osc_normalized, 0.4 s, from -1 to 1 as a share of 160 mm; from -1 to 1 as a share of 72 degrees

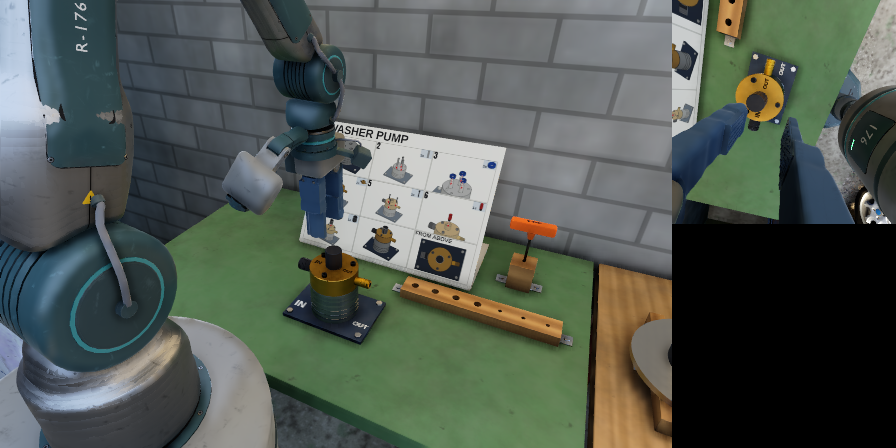R 392 -48 221, 1 0 -100, -100 4 -1, 42. Base. Camera -146 -342 601, 77 37 -52, 43 -90 -2

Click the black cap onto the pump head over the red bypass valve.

[-0.170, 0.002, 0.112, 0.000, 0.000, 0.000, 0.06, 0.000, 0.000, 0.000]
